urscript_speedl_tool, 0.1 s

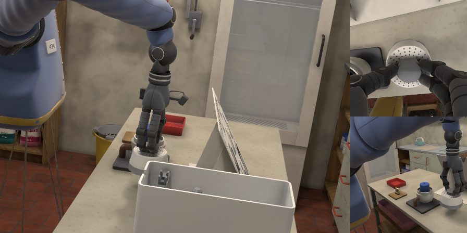R -1 573 1549, -1 100 0, -28 0 -96, 37, tips 0 -31 176, 15 28 178, -15 30 178. Camera 1493, 3 30 95, 99 -11 0

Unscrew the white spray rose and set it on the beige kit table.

speedl(in_tool([0.006, 0.011, 0.159, 0.00, 0.00, 0.00]), a=5)
rq_move(218)
set_thumb([0.000, 0.000, 0.000])
set_index([0.000, 0.000, 0.000])
set_middle([0.000, 0.000, 0.000])
